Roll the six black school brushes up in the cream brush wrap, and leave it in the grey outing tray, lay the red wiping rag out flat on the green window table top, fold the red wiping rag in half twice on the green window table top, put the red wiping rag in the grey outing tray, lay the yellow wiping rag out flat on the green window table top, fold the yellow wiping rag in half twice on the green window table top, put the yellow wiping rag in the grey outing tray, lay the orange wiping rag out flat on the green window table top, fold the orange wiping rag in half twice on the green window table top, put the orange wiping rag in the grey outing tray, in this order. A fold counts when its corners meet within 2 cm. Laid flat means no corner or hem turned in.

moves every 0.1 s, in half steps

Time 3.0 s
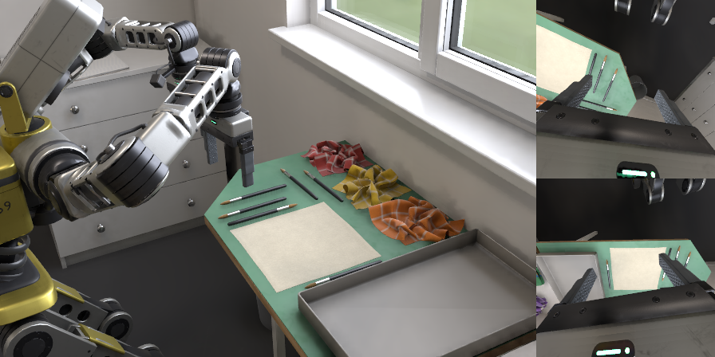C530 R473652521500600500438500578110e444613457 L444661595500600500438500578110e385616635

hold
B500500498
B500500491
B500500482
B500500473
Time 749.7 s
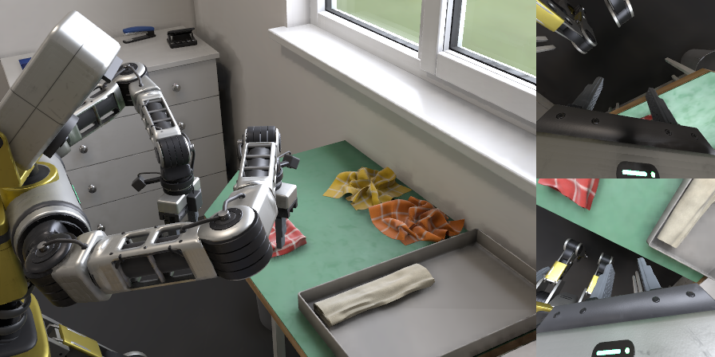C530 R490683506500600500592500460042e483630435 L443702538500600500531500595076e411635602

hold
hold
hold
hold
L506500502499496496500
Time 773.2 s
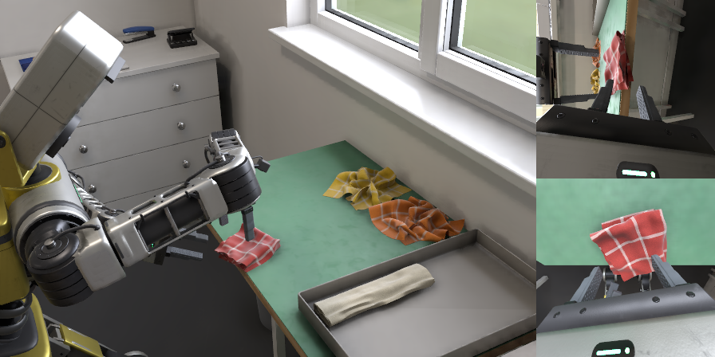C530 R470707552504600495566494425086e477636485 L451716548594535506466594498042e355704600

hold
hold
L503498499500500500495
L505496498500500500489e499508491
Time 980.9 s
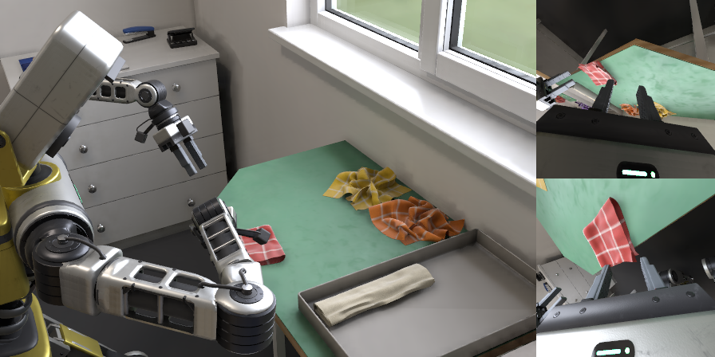C530 R470705528509580560503560420051e484658427 L446689591548582468536515592040e348641621

R494508481527506501500
R495510484529506501496
R496514486529506501500
R498516489529506501500
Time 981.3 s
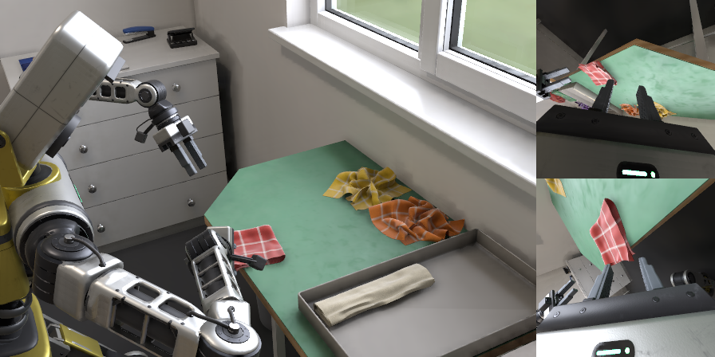C530 R469708525511565575499575434047e478664414 L446689591548582468536515592040e348641621

R496516492529506501500
R498516493529504501500
R498516495527504501500
R498516495525504502497
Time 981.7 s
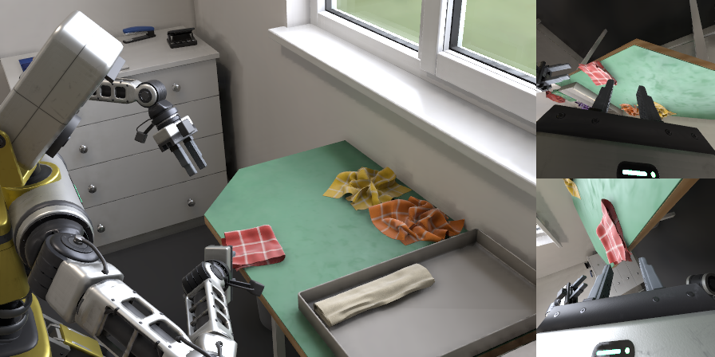C530 R468711523513549586496587451047e471671406 L446689591548582468536515592040e348641621

R496514499523502501497e458550475
R501512498519502500500e451558477
R501510496513502500500e459546484
R501506496508502501500e474526489
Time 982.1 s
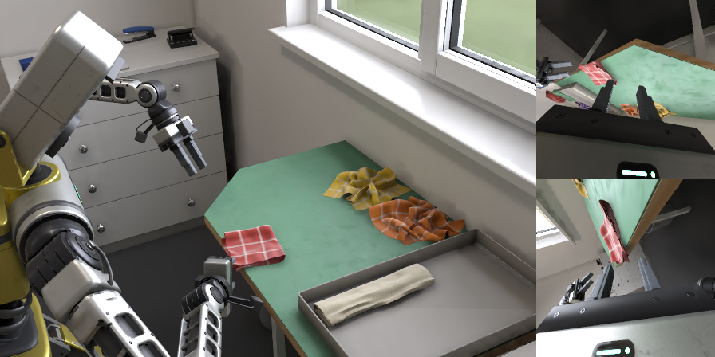C530 R468713523514538591495592462044e462681401 L446689591548582468536515592040e348641621

hold
R500502500
hold
hold
R497504509
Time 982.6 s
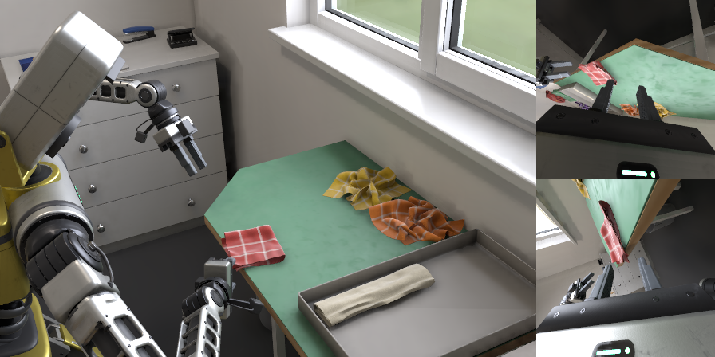C530 R468713523514537592495593463044e460683401 L446689591548582468536515592040e348641621

R492506516500500500497
R490510524
R489512526
R490512524
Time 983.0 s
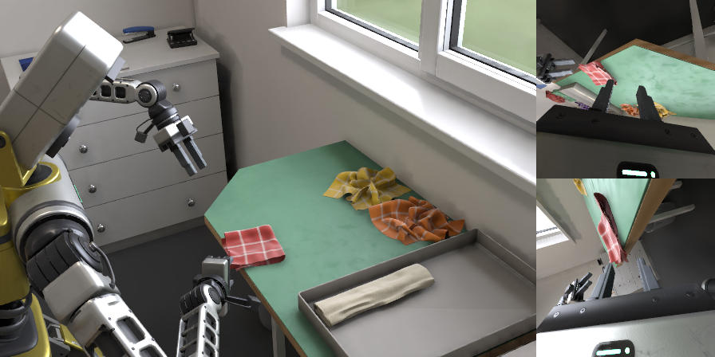C530 R466715527514537592495593463041e460688405 L446689591548582468536515592040e348641621

R493510521500500500497
R496506518e492524516
R498502518e492524516
R497502520e495524520
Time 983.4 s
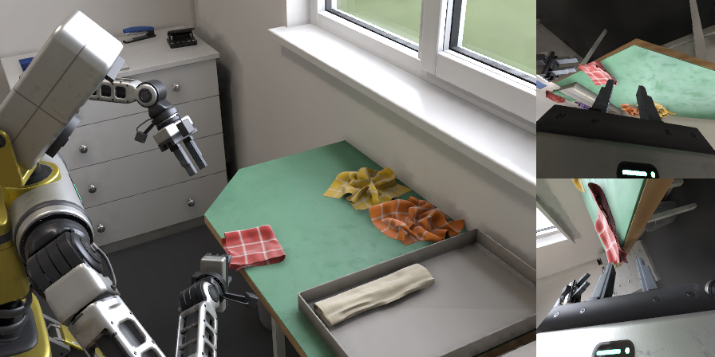C530 R465717531514537592494593463038e459694409 L446689591548582468536515592040e348641621

R496500524500500500496e496524524
R497500522e496522524
R498500518e495518520
R501498511e494514511
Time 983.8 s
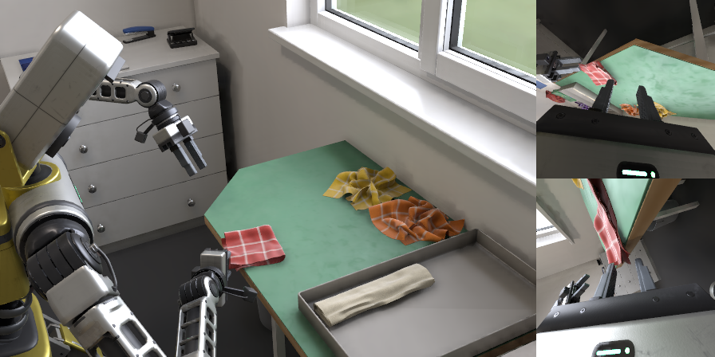C530 R464717536514537592494593463034e458698413 L446689591548582468536515592040e348641621

R501494504e494508504
R500490500e496504501
R500486500e496504501
R500486500e497504501
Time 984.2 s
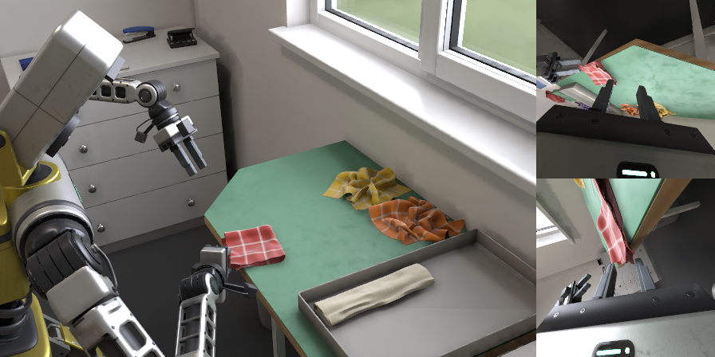C530 R465715536514537592495593463034e457700414 L446689591548582468536515592040e348641621

R500488500e497506501
R500488500e495506502
R500490500e495506502
hold
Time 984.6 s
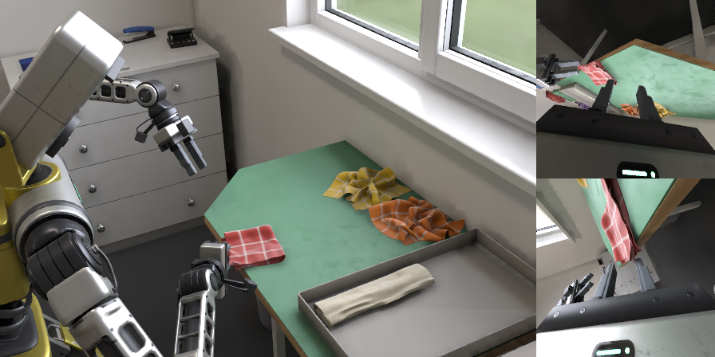C530 R465712536514537592494593463034e456701414 L446689591548582468536515592040e348641621

hold
hold
R502498501
R502496501500500500497e495504502
R504494499
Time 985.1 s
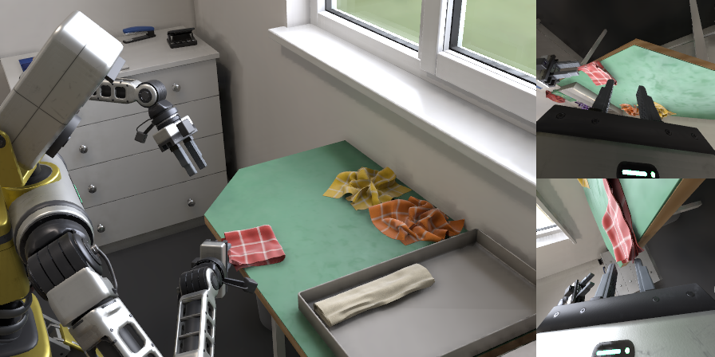C530 R465712537514537592494593463031e456701415 L446689591548582468536515592040e348641621

R504494499
R506496502
R506498502
R508500503
